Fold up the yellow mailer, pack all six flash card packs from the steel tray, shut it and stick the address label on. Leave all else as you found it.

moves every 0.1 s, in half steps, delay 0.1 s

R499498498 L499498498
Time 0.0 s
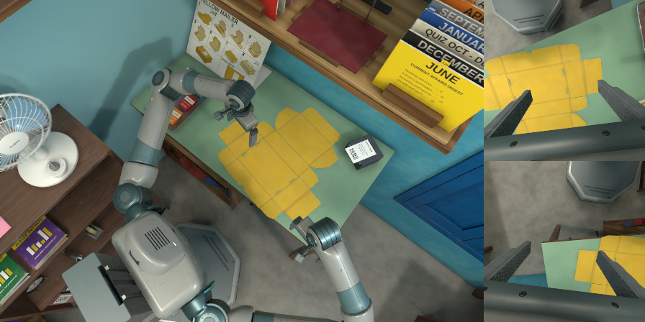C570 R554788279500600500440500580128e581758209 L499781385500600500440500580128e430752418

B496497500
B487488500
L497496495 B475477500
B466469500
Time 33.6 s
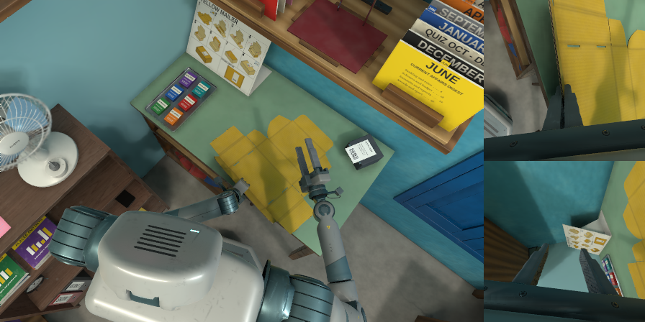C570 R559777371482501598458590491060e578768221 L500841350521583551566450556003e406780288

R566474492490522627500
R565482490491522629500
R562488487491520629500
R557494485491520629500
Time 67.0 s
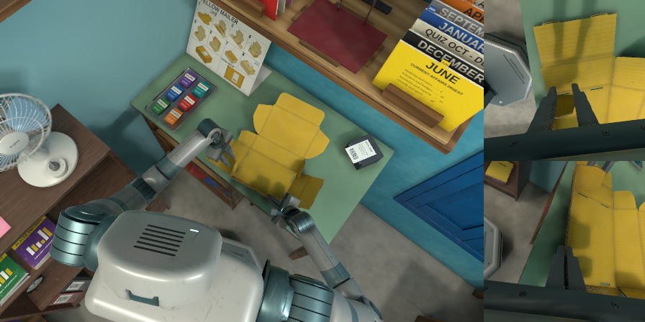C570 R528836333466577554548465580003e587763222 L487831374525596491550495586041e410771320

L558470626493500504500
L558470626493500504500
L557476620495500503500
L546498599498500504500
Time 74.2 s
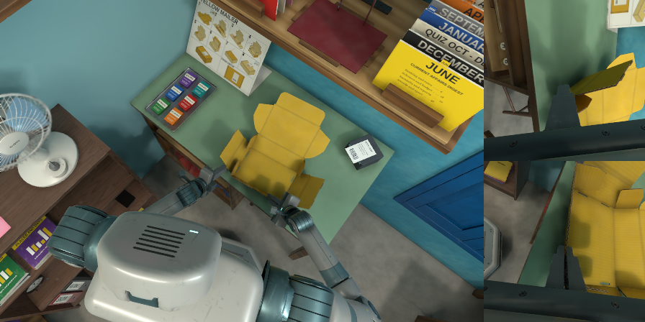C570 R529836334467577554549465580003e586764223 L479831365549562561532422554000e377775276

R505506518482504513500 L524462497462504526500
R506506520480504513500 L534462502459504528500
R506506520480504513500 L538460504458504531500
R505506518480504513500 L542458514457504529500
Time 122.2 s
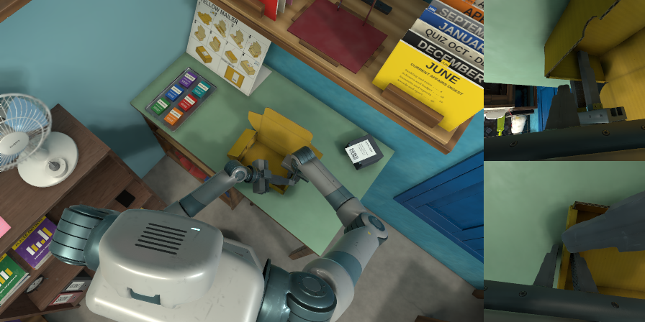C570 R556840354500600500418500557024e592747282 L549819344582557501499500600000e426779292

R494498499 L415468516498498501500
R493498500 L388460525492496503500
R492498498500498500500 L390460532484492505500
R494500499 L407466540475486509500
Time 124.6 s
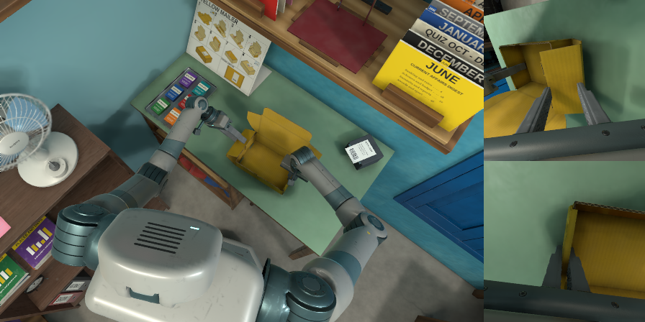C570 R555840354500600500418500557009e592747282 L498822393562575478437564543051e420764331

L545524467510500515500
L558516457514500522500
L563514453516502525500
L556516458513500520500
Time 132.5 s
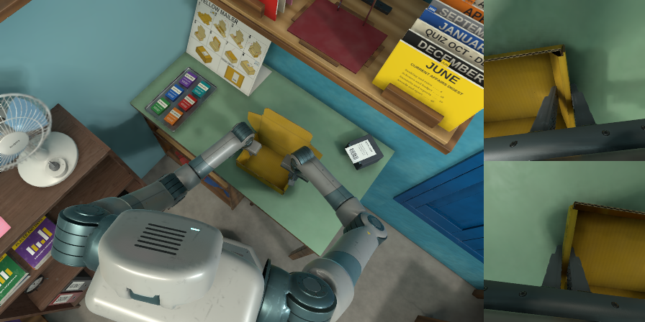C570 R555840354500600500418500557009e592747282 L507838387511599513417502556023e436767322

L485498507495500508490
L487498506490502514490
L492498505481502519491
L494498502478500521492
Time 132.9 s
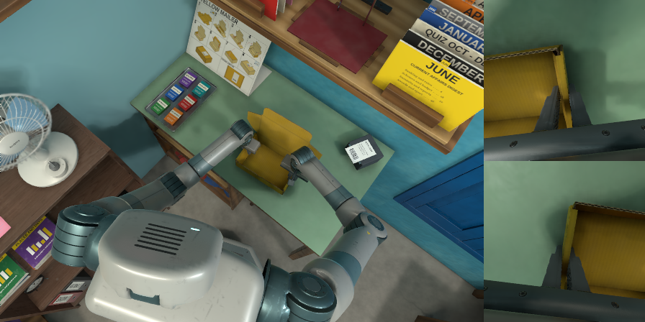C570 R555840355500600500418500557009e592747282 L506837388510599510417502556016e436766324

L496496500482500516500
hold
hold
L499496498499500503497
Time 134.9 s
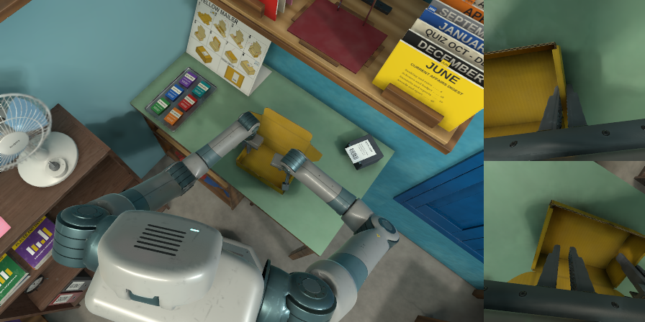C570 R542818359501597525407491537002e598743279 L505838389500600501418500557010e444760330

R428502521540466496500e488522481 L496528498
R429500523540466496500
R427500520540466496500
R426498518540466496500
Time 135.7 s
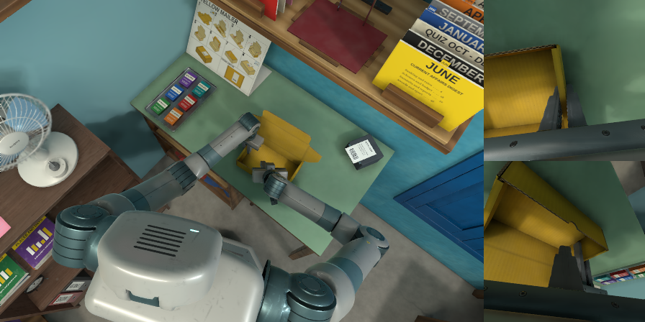C570 R520818366489578561401489496000e593751273 L506839389500600500418500557009e445759330

R428496521537468495500
R431498525535470495500
R435500532528476496500
R437500539525480498500
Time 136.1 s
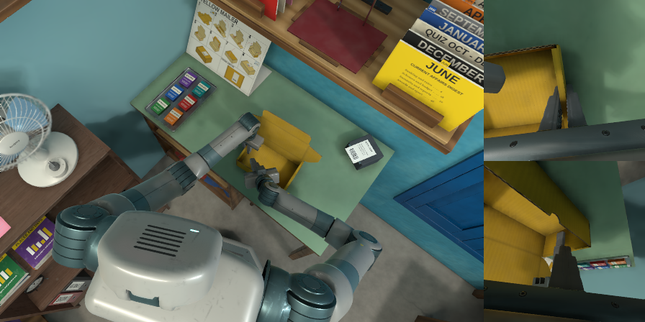C570 R509818369479565573403494477000e589755270 L506839389500600500418500557009e445759330

R441502544521484499500
R447502547516486499500
R461500536511490498500
hold
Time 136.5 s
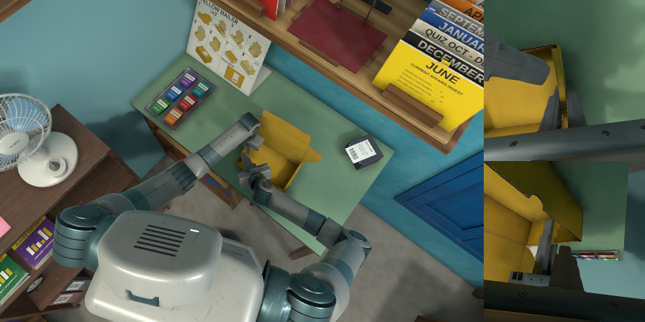C570 R500819376472556578406499467000e583759272 L506839389500600500418500557009e445759330

hold
R497500502
hold
hold
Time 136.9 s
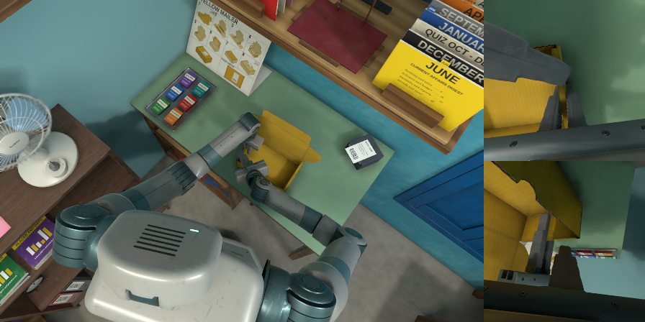C570 R497819379471555578406500465000e581760274 L506839389500600500418500557009e445759330

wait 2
R497498499
Re502496506
hold
R497498499
hold
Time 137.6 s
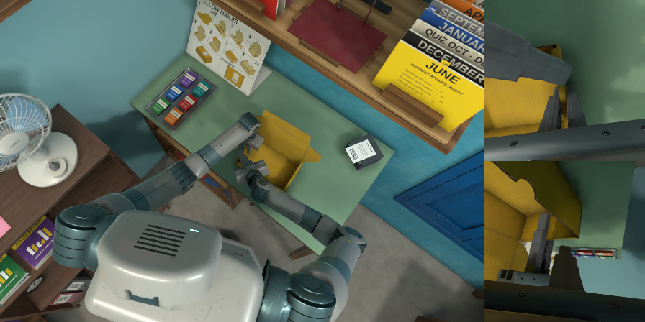C570 R497818379471555579406500465000e580759275 L506839389500600500418500557009e445759330

hold
R500512500
R500526500500502500500
R500534500
R499534498
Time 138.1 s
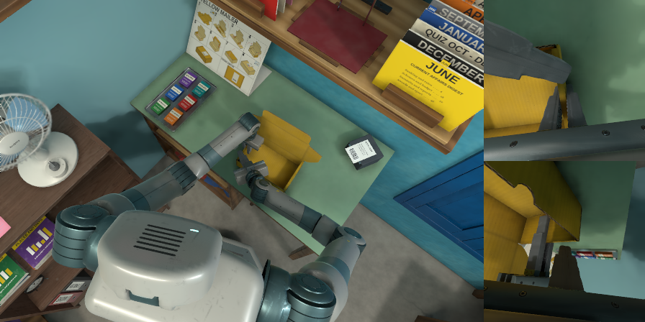C570 R497821379471555579406500465000e580760274 L506839389500600500418500557009e445759330

R497530499
R501536497
hold
hold
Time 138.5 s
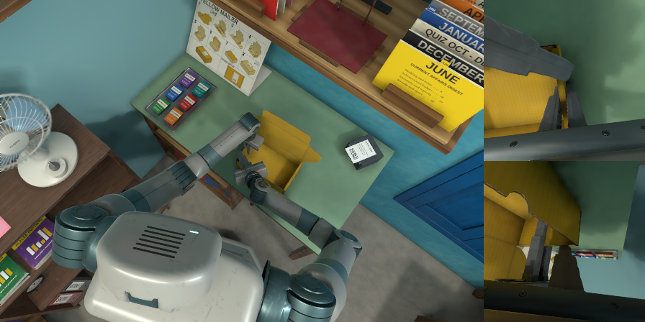C570 R497822379471552580406500465000e577762272 L506839389500600500418500557009e445759330

hold
R504534495
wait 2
R506516494
R506496494e517482520
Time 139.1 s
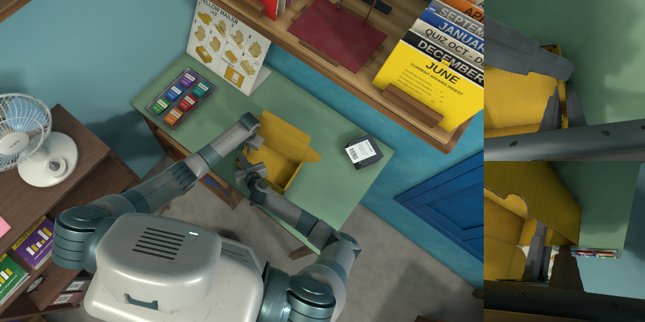C570 R497822379471551581406501465000e577763271 L506839389500600500418500557009e446759331

R506484491e526478522
R510472486492502498500
R531470466488508500500 L494510499
R552474448481514503500 L496508500500500500500
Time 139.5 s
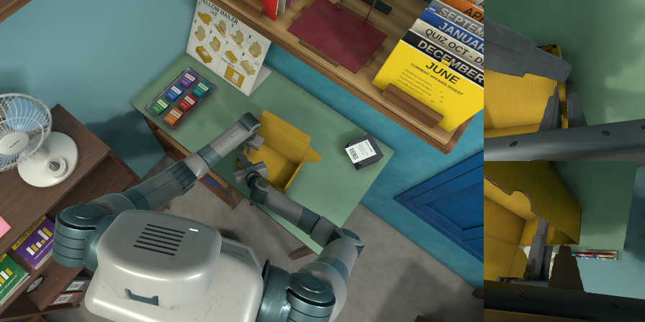C570 R498821379472554579406500466000e579761273 L506840389500600500418500557010e445759330

R571486441473522503500 L497504499
R579492445469526503500e554466488 L498502501
R579496457464530504500
R577498468463532505500
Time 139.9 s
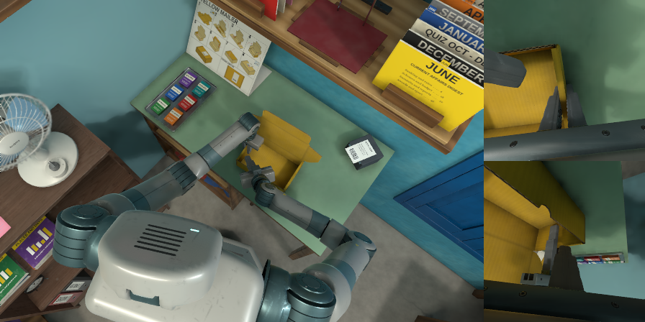C570 R507818371478563575403495476000e587757270 L506840389500600500418500557009e445759330

R572500476460534504500
R572500479460534504500
R570498480460532504500
R570498480460532504530e521468529
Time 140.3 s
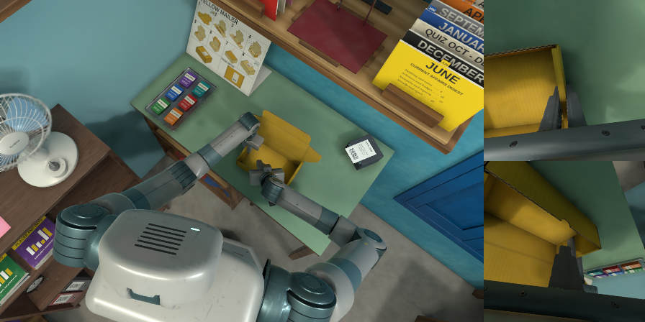C570 R519818366488577563401489495000e592752272 L506840389500600500418500557009e445759330

R570498480460534504500e519466530
R569498478460534504500
R569496478460534504500
R568496476460534504500
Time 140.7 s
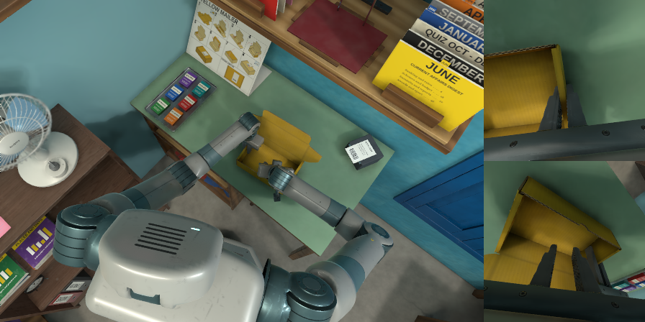C570 R530818363496588547402487515030e596747275 L506840389500600500418500557009e445759330

R567494479460532504500
R566494477460532504500
R566494477460534504500
R565494476460534504500
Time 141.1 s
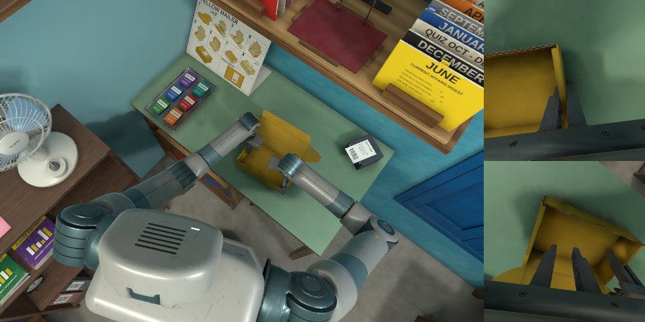C570 R541817360500596528407490535030e598743279 L506840389500600500418500557009e445759330

R562500478462532503500
R555512479466528502500
R540544484475520502500
R524576490484514501500e477516512
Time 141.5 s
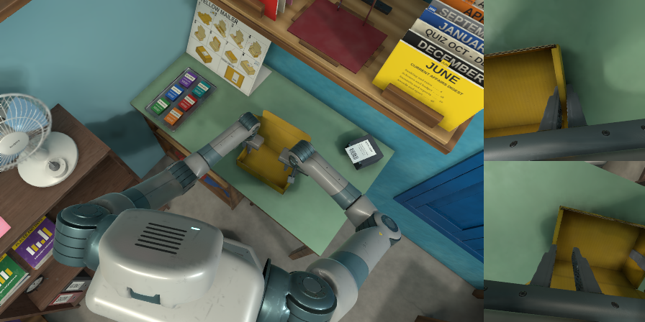C570 R551817356500600507415497552030e599741282 L506840389500600500418500557009e445759330

R510600494
R502604496497502499477
R501578497
R497546499
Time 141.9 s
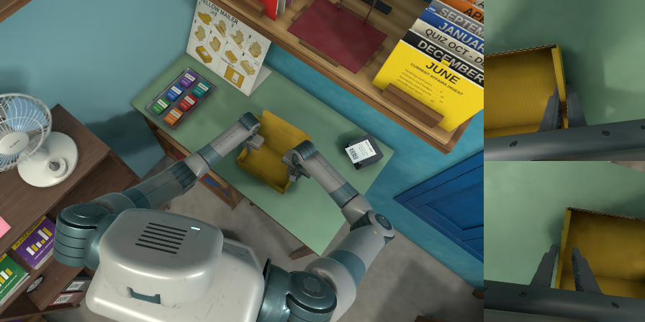C570 R554831355500600500418500557016e595744283 L506840389500600500418500557009e445759330

R494536499
R494526499
R494526499
R494528499
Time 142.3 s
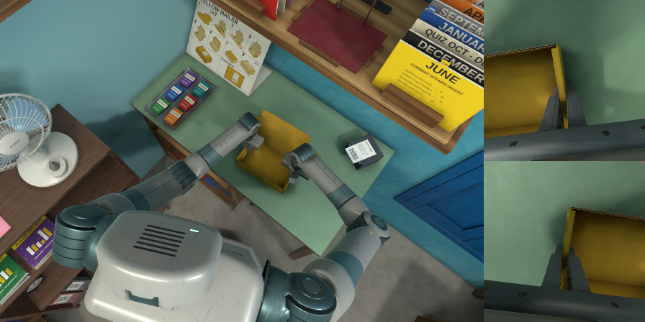C570 R555835355501600500418501557009e593745283 L506840389500600500418500557009e445759330

R494532499
R494534499
R493536497
R493532497
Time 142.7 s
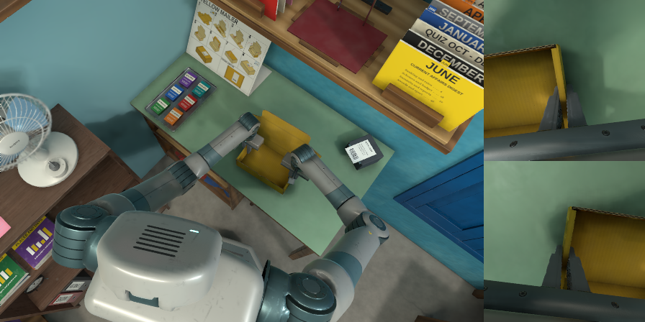C570 R555837355501600500418501557009e593746283 L506840389500600500418500557009e445759330

R493534497
R493530497
R493526497
R493520497
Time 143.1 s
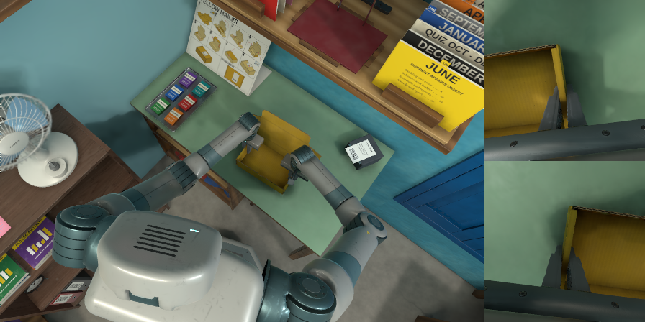C570 R555840355501600500418501557009e591747283 L505840389500600500418500557009e445759330

hold
hold
hold
R493500497500500500513 L502498499500500500515
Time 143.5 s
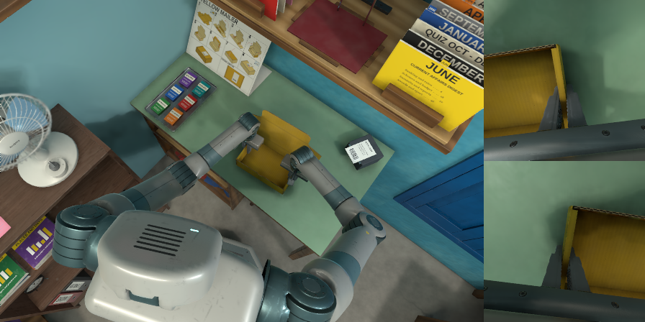C570 R555841355501600500418501557009e591747283 L505840389500600500418500557009e445759330

R494484499 L502488499500500500513
R494446499 L500450500
R500400500e536462505 L496404498
R499372498 L488374496502498499500
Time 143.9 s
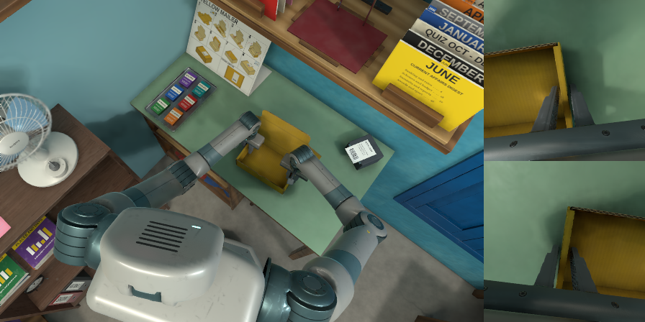C570 R555837355501600500418501557022e592747282 L506836389500600500418500557022e445759330

R495364496503500498500 L476368492505496497528
R492362495508500495500 L449384487513488494500
R487364494517500489508 L418404483520482490500
R484364493524500485500 L392422478528476487500
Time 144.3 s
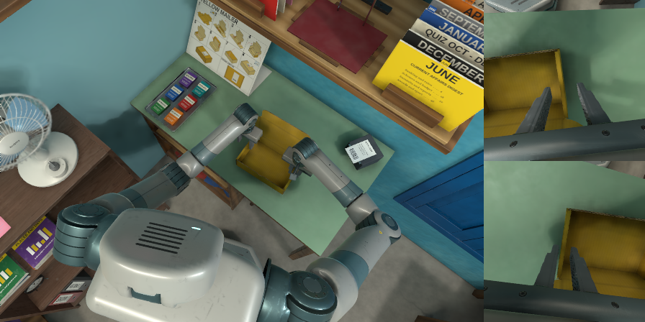C570 R554817355502600503418500557022e599740282 L502817388502600505416499554050e439761330

R483370492528500480500 L375432475531472485500
R486404492521500484500 L367436473534470486500
R491442496 L366436471535468485500
R496476498e503490508 L364436472535468485500
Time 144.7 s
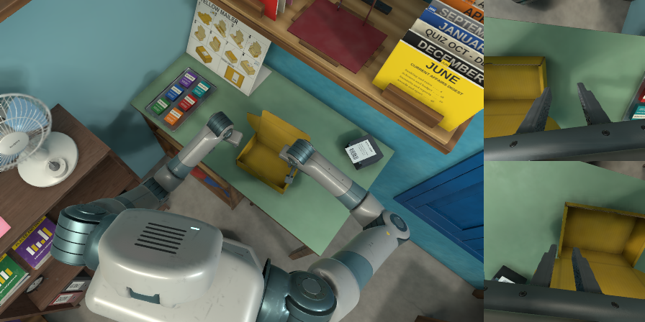C570 R552798354511598516418500557030e603736282 L484806385508597522409498541050e421770320

Re503492508 L371440475534470486500
L406454481524478490500
L443474489
L475488494506494498500
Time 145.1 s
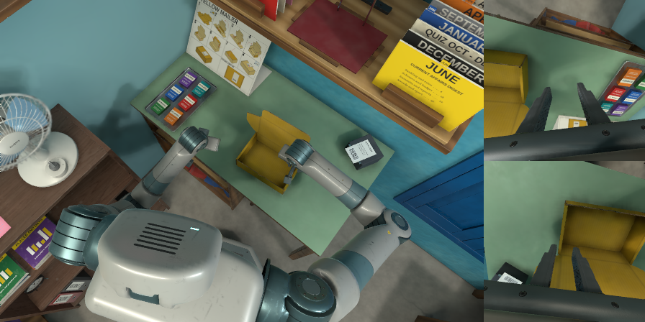C570 R552797354512598517418500557030e604735282 L466797382511591539404500527050e403775307

hold
hold
hold
hold
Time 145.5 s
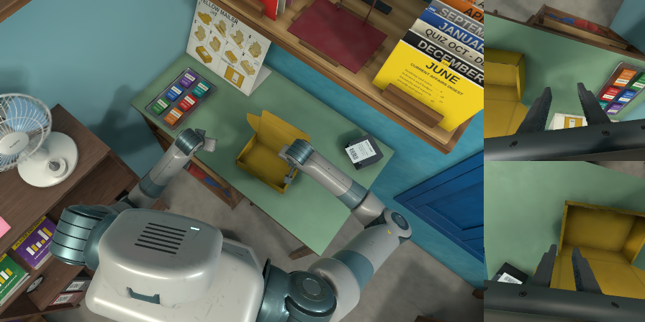C570 R552797354512598517418500557030e604735283 L464797382511591541403500526050e401776305

hold
hold
R498498497 L497500499
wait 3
L498498497 B500500499
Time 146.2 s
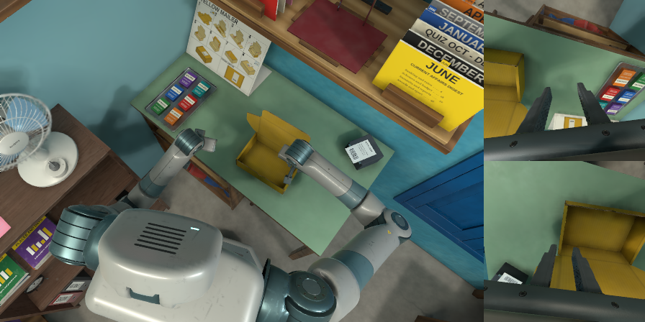C570 R552797354512598517418500557030e604735282 L464797382511591541403500525050e400776305

B500502493
B501505483
B501508471
B502512459
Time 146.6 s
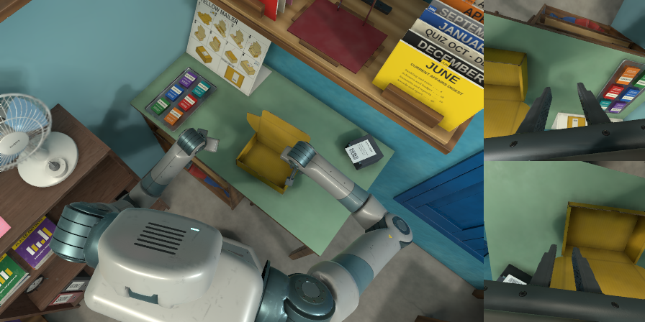C570 R554797351512598516420500560030e604735280 L467797382512591540404500529050e401776307

B502515449
B503517440
B504519432
B504521426
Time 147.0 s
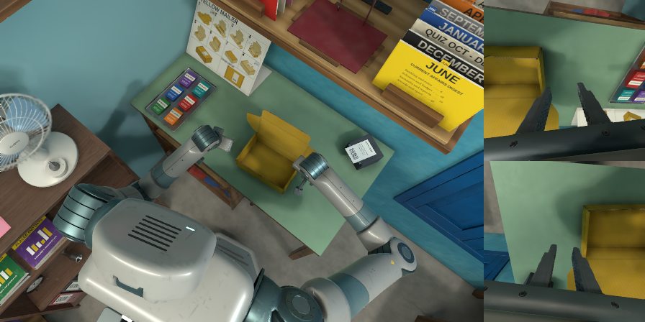C570 R565797339515598514430500572030e603735262 L484797383518591538410500544050e406776318

B504522423
B504522422
B505522422
B504522424
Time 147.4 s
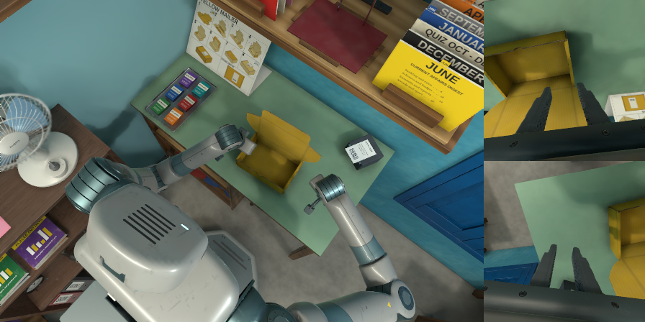C570 R577797318518598510448500586030e597735235 L509797380526591533422500563050e418776334

B504521428
B503519435
B503516443
B502513453
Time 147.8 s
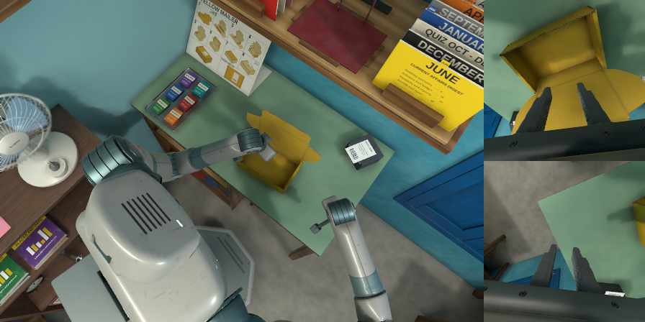C570 R584797298519598507467500594030e586735212 L529797372532591527437500577050e432776347

B502510464
R499498498 B501507475
B501504487
hold
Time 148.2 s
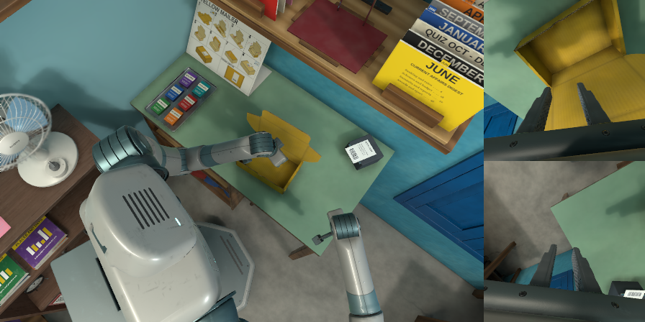C570 R586797288520598505476500597030e578735201 L539797367535591523445500583050e440776352

hold
hold
R497504499 L497504499
R497518499e499518503 L497518499e503518501
R497536499e499538503 L497536499e503536501
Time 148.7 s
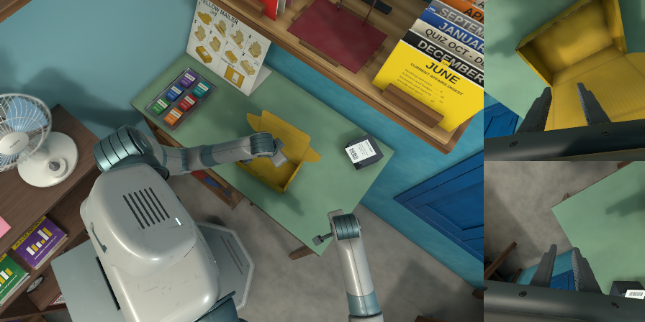C570 R586797288520598505477500597030e578735200 L539797367535591523445500583050e440776352

R497554499e498554501 L499554498e502552499
R500564500e498560501 L500564500e499558498
R500564500e498560501 L500564500e499558498
R497560499e498560501 L497560499e500558500
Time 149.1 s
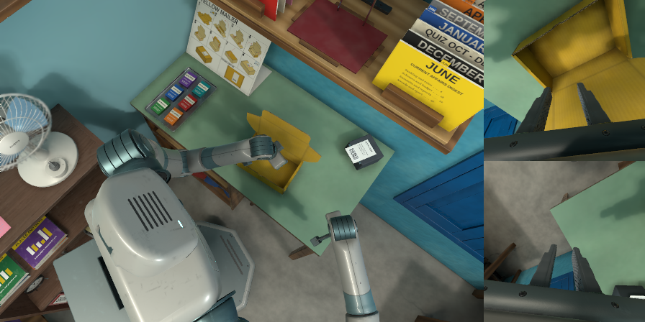C570 R586804288520598505476500597030e577741200 L539804367535591523445500583050e440782352

R497556499e500558500 L497556499e503558501
R497554499e501558502 L497554499e504558502
R497546499e504554502 L497546499e509556504
Re504538502 Le509542504
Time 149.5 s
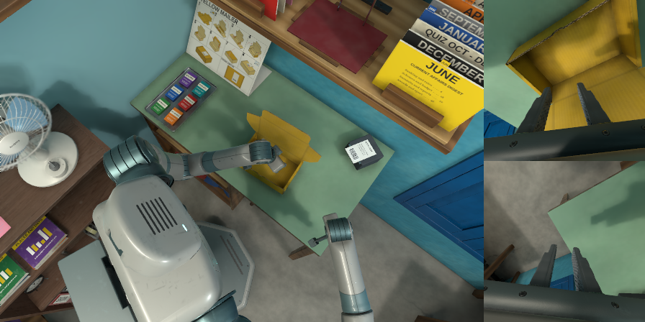C570 R586814288520598505476500597030e577751200 L539814367535591523445500583050e440791352

hold
hold
hold
hold
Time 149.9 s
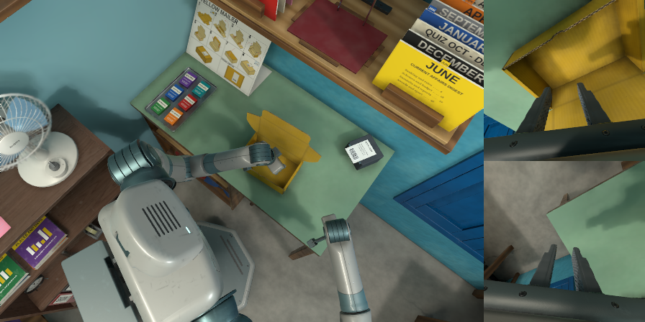C570 R586817288520598505476500597030e578755200 L539817367535591523445500583050e440797352

R481498541498486504500 L504504502505512492460
R462498583495472508500 L508506505508524483460
R447494618494462509500 L510508505511532476460
R439494633494458509500 L510508505513536473485
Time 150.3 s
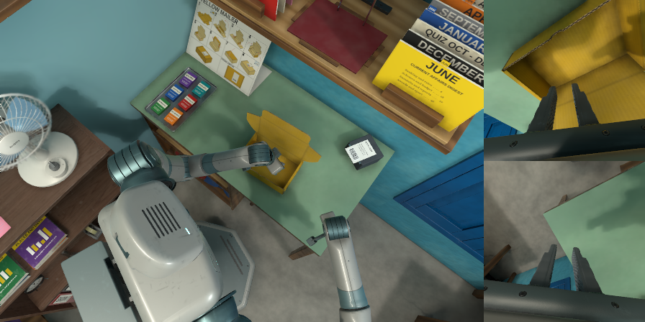C570 R584817292518598505471500596030e578756205 L539818367539589523449500586015e438797353

R439492635494456509500 L511506503513538473500
R438492634492456510500e493488644 L510508501513538473500
R439492633493456511500e489482644 L509514499513534475500
R439492633493456511500 L506528498511530479500
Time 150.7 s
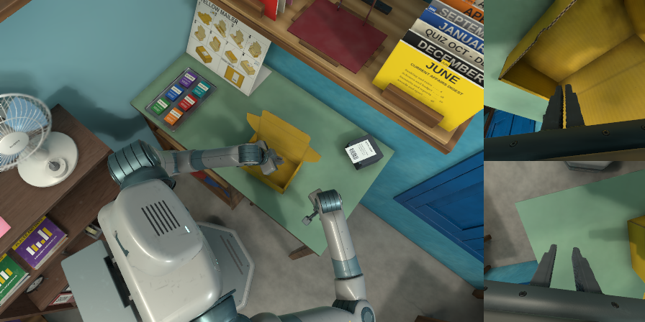C570 R575817314512599504450502586030e578756227 L541819368555581520467500594000e425795358

R438492631495456510500 L504548500508520486500
R438492631495456510500 L502566499504512491500
R434496629495458508500 L501580497
R433504623495464508500 L498584497
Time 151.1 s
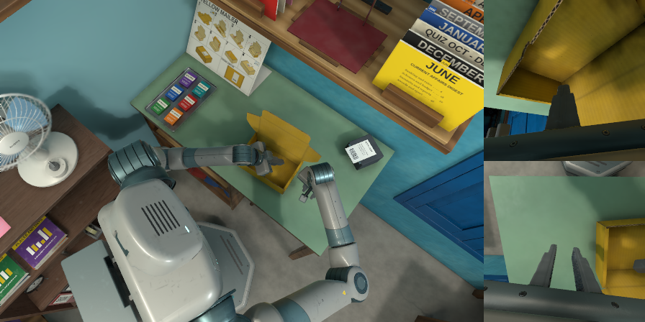C570 R566816335505600502431502572030e575753249 L543826368564575516479498598000e416794360

R439526602497472507500 L498576497
R451554576498480504500 L498566497
R470580542 L499552498
R484598520e460528523 L501544497
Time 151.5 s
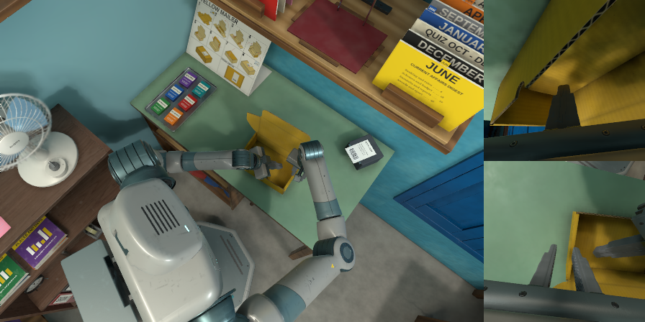C570 R557819352500600499419501559030e566751268 L542838368565574515480498598000e414795357

R496606505 L501540497
R499604498 L498550497
R502582499 L498552497
R503552501
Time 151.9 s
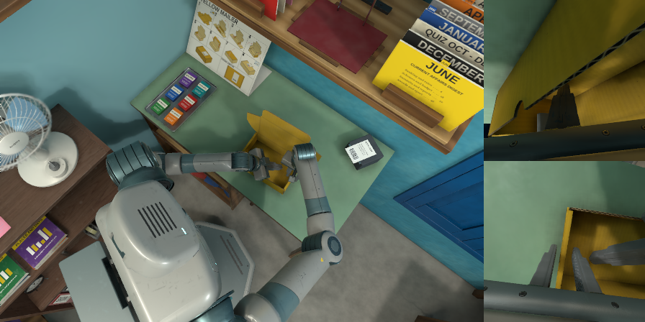C570 R554835355500600499418501557030e560756272 L543841369567572516480498598000e413795356

R504526502
hold
hold
hold
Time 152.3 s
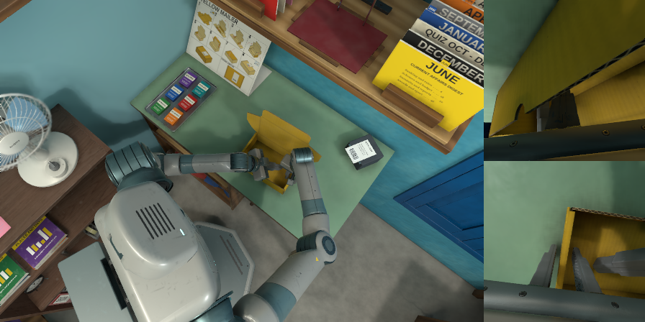C570 R555841355500600500418501557030e557758272 L543841369568571516480497598000e412795356

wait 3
R506502501
R511502503
hold
R508502502
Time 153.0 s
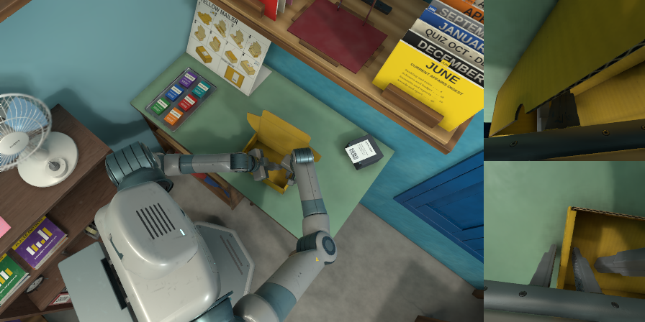C570 R555841355501600500418500557030e557758272 L543841369568571516480497598000e412795356

hold
hold
R503502501500500500470
hold
hold
